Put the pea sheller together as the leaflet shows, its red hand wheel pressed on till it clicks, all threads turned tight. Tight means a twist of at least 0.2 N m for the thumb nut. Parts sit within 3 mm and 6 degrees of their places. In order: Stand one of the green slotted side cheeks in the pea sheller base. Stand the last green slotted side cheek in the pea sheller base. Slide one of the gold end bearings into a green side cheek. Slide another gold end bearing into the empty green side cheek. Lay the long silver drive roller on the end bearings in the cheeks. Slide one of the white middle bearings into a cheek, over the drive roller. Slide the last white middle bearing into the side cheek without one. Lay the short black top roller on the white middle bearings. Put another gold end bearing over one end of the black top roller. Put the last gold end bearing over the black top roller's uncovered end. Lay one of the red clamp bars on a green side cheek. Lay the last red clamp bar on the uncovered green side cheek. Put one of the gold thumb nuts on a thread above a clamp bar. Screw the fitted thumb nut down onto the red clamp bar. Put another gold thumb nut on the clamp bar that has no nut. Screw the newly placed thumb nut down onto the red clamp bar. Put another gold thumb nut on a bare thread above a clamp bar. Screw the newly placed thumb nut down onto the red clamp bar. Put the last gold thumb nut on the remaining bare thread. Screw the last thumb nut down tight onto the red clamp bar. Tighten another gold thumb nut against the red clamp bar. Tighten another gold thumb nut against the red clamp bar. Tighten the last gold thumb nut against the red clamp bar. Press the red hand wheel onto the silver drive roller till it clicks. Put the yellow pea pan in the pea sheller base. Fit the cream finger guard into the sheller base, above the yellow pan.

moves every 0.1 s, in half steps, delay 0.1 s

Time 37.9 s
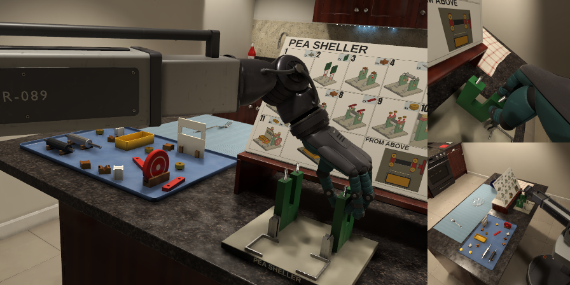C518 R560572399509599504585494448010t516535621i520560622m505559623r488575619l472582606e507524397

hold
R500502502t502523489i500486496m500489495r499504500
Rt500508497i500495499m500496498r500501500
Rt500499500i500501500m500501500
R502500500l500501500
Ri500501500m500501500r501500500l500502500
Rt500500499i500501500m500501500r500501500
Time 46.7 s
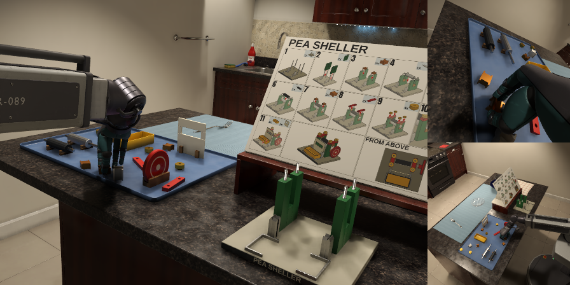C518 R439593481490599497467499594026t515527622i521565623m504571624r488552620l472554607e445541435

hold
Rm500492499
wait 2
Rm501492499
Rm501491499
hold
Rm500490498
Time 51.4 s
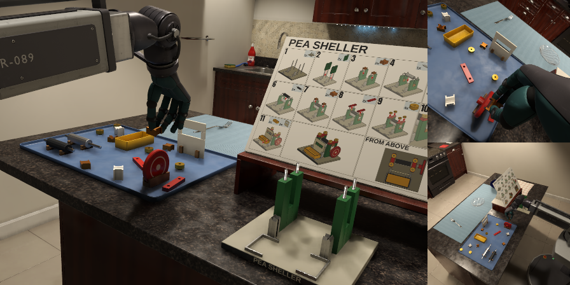C518 R474559464475596490552522583009t514536621i521559621m504561625r487581619l472582606e459510425

R573484460492540501500
R575486460494540500500
R575488460496540500500
R575490458496540500500
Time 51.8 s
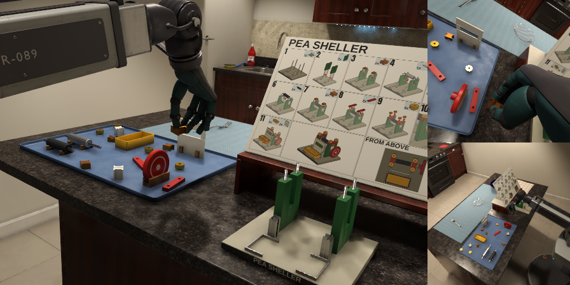C518 R489556456471596494573526563009t514536621i521559621m504561625r487581619l472582606e467507421

R573492456496540500500t502510496
R571492456496540500500
R571494456498540498500
R569496457498540498500
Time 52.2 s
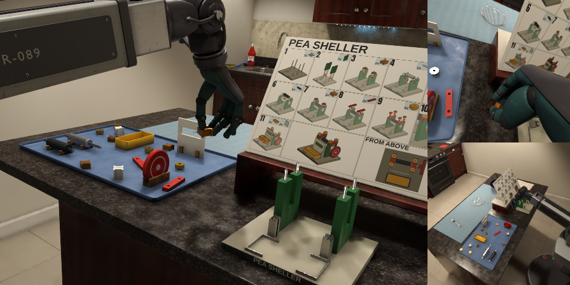C518 R504554447470595501588528539009t514535621i521558621m504560625r487581619l472582606e476504417

R569498455500540498500
R567498455500540496500
R563500457502540496500
R563502457502540496500
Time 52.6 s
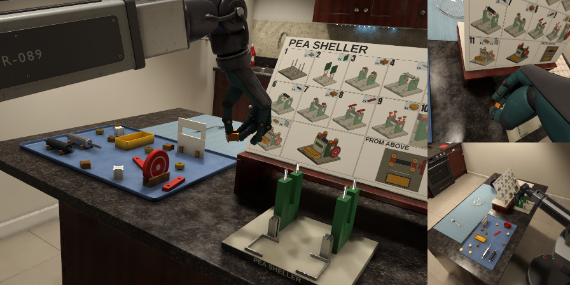C518 R517553438473596510596526512009t514535621i521558621m504559625r487581619l472582606e484504412

R561504457502540496500
R557506459502540494500
R553508462504540494500
R551510462504540494500
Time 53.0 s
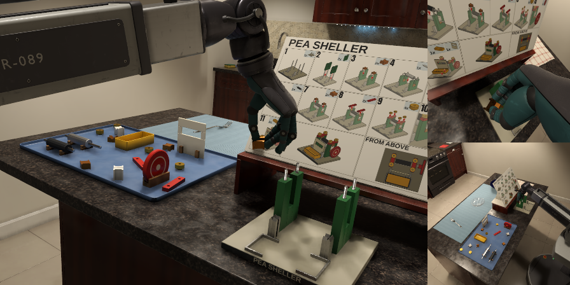C518 R530554429480596519596523484009t514535621i521558621m504559624r487581619l472582606e491505408

R547512464506540496500
R544516467506540496500
R538518471504540494500m500495498
R530522476504538496500t501507498
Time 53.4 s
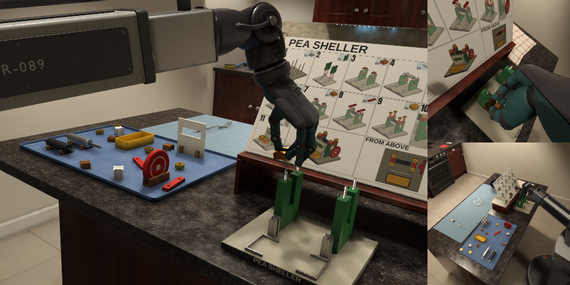C518 R539556422490596528588521458009t515534621i521558621m504559624r487581619l472582606e496507405

R519530484504530498500
R511534493502520498500
R504522500
R502508500
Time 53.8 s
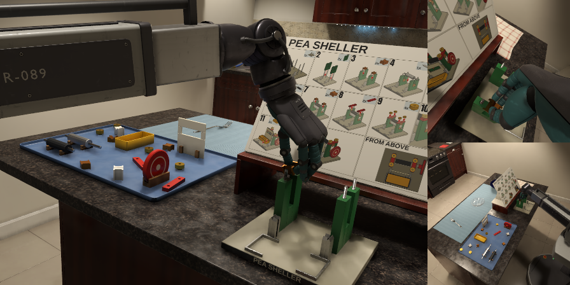C518 R543562420498595531579521442009t515533622i521556621m504557624r487581619l472582606e499512405

R500500500500500500500
hold
R504498498
R513494489
R520490478
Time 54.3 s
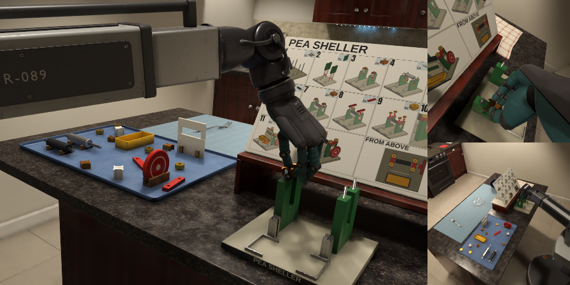C518 R543563419498595531579520442009t515533622i521556621m504557624r487581619l472582606e499513405

R522488468498500502500
R519492458494500502500
R508502451488498505500
R496512446485496507500
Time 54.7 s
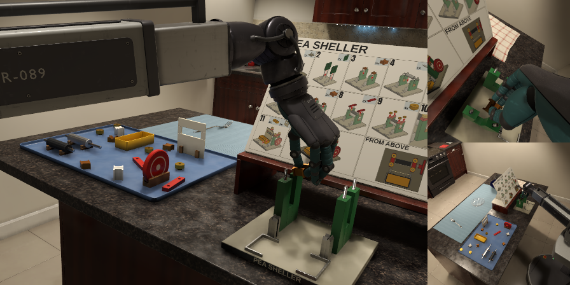C518 R547561413497596529579520442009t515533622i521556621m504557624r487581619l472582606e502511401

R488516445485496509500
R484518445483496509500
R486518447483496509500
R488522449485496509500
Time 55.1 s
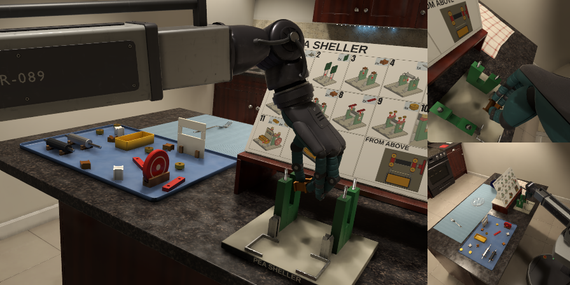C518 R545564401491598519579519442009t515533622i521556621m504557624r487581619l472582606e503513395

R489532457487496509500
R491542465489498507500
R494550478
R497552490496500502500
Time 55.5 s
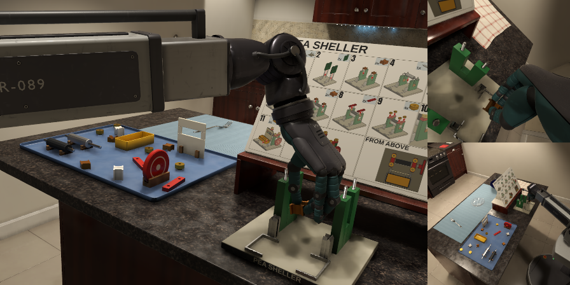C518 R542570392484598509580518442009t515533622i521556621m504557624r487581619l472582606e502518391

R500554496
R502552500
R502546502
R500536502
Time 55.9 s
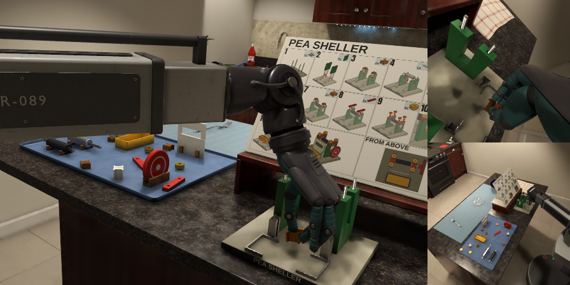C518 R541581390483598507579518442009t515533622i521556621m504557624r487581619l472582606e502527390

R500526500
R500520500
hold
hold
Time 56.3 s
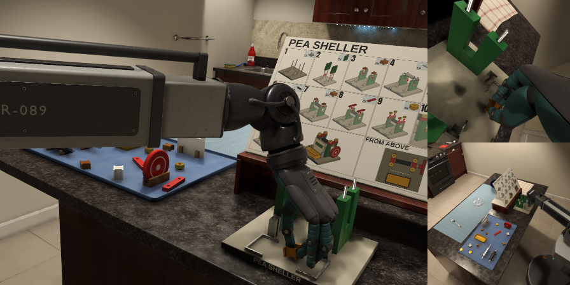C518 R541588390483598507579518442009t515533622i521556621m504557624r487581619l472582606e502532390

hold
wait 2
R500500502
hold
hold
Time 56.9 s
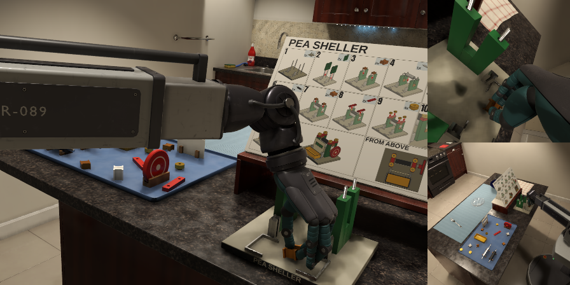C518 R541588390484598507579517442009t515533622i521556621m504557624r487581619l472582606e502533390

hold
R500502500t500502499i500498499m500498499
Rt501500500i500499500m500499500
Rt500499500i500501500m500501500r500501500
Rm500502500l500501500
R502498502t500499500i500502500r500502500l500502500
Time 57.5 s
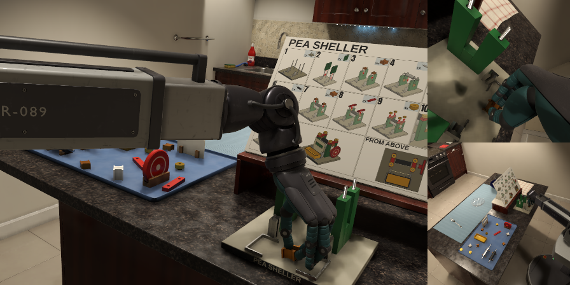C518 R541588390484598507579517442010t515532622i521557621m504557624r487581619l472582606e502533390

Rt500498500i500502500m500502500r500502500l500502499
Rt500494500i500506501m500505500r500505500l500505499
Rt500490500i500513502m500511500r500508500l500507498
Rt500486499i500518502m500514499r500510500l500508497
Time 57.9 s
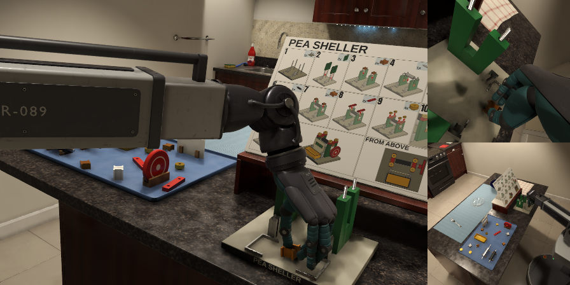C518 R541588390484598507579517442015t515530622i521560621m504560624r487584619l472585606e502533391

Rt500487499m500512499r500506500
Rt500491499m500506499r500502500l500502499
Ri500502500m500502500r500499500l500499500
Ri500499500r500498500l500498501
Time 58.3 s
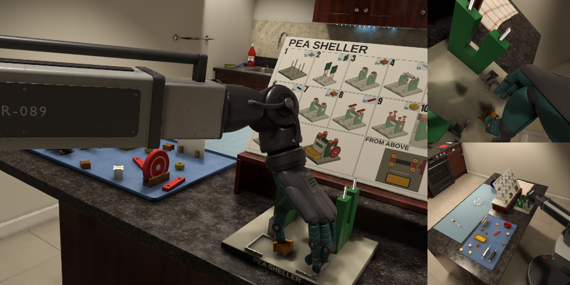C518 R541588390484598507579517442046t515515621i521577623m504575623r487592620l472592603e502533391

Rt500501500r500497500l500498501
Ri500498500r500497500l500497501
Rt500503500r500497500
Rt500503500r500497500l500498501
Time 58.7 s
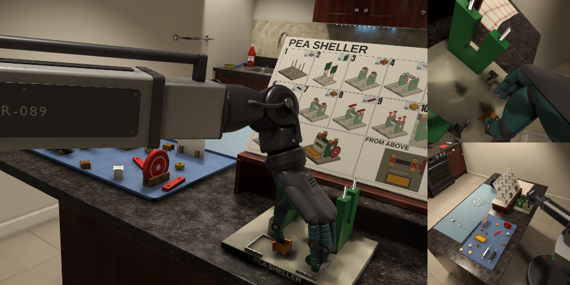C518 R541588390484598507579517442046t515515621i521576623m504575623r487589620l472590604e502533391

Rt500503500r500497500l500498501
Rt500503500r500497500
Rr500497500l500498501
R500492500t500503500r500497500l500498501
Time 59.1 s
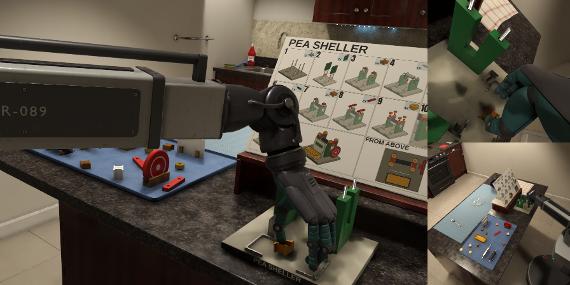C518 R541588390484598507579517442043t515518621i521575623m504575623r487586620l472587605e502533391

R496484502498502496500r500497500l500497501
R490482507495504486500t500502500
R485486511490508481500r500497500l500497501
R485490511490508481500r500497500
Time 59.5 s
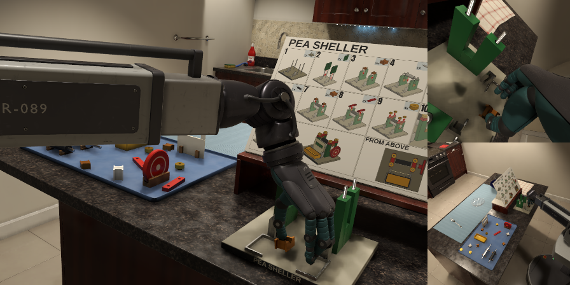C518 R540585391488599506579513441040t515520621i521575623m504575623r487582620l472584606e499531392

R489494509493506485500r500497500l500497501
R494496504r500497500
Rr500497500l501497501
R502500500500500500500t499500500r500497500
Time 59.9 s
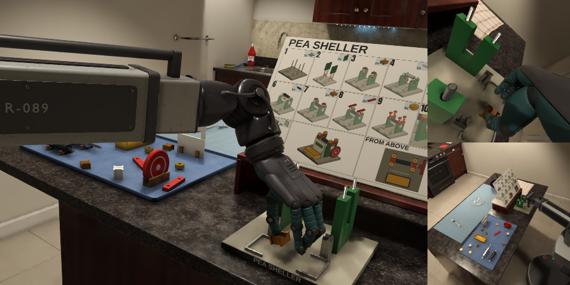C518 R538584392499600501577501437040t515521622i521575623m504575623r487579620l472581607e492532395

Rl500498500
R502502502
R498506506r500499500l500499500
R495508510
